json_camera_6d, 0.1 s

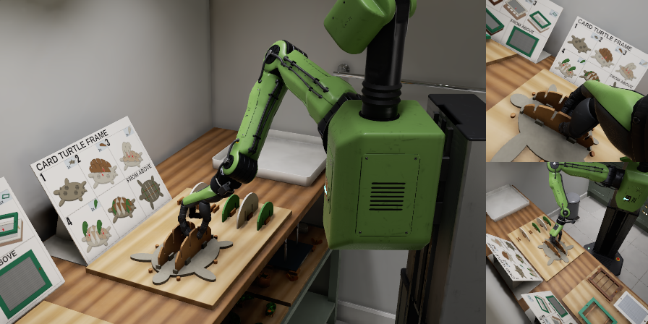R -127 182 1542, -10 96 28, -91 -20 36, 17, tips 15 31 124, 24 62 125, 6 63 125, -10 41 63. Base. Camera 872, 0 -92 -40
{"arm": {"position": [-0.127, 0.182, 1.542], "rotation": [-0.403, 0.219, -0.889, -0.910, -0.199, 0.364], "gripper": 0.017, "thumb": [0.015, 0.031, 0.124], "index": [0.024, 0.062, 0.125], "middle": [0.006, 0.063, 0.125], "ring": [-0.010, 0.041, 0.063]}, "base": [0.000, 0.000, 0.000]}

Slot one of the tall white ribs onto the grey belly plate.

{"arm": {"position": [-0.127, 0.163, 1.533], "rotation": [-0.402, 0.217, -0.890, -0.910, -0.201, 0.363], "gripper": 0.017, "thumb": [0.015, 0.031, 0.124], "index": [0.024, 0.062, 0.125], "middle": [0.006, 0.063, 0.125], "ring": [-0.010, 0.040, 0.066]}, "base": [0.000, 0.000, 0.000]}
